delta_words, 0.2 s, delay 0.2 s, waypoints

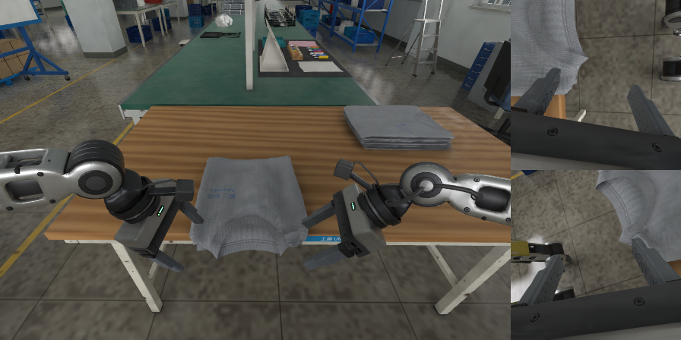R 102 380 274, -69 72 5, 14 7 99, 84. L -128 384 276, 37 92 13, -24 23 -94, 84. Base. Head 0 38. Camera 481, 0 61 79, 100 0 0

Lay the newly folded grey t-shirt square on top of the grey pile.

R right 7 down 5 near 5 tipnear 4 cw 13 tipleft 9 L left 4 down 7 near 5 tipaway 9 tipleft 3 B500500500 E500505
